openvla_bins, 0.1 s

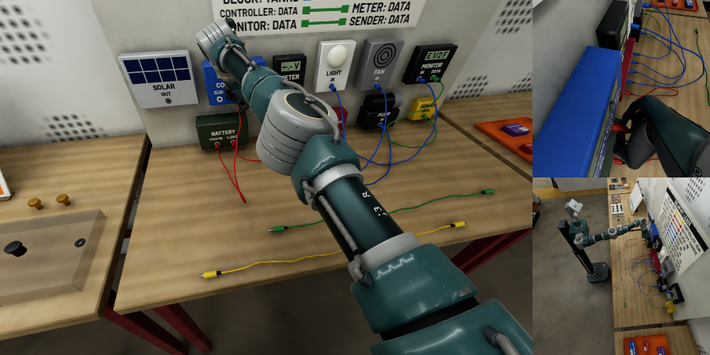R -88 -230 711, -40 28 87, 91 22 35, 2, tips 16 34 106, 18 57 108, 7 45 63, -11 43 56, -22 42 51. Base. Head -12 45. Camera 521, 0 -71 -71

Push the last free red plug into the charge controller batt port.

129 128 128 128 128 128 10 128 127 128 128 128 128 128 128 128 128 128 128 128 128 128 128 128 128 128 128
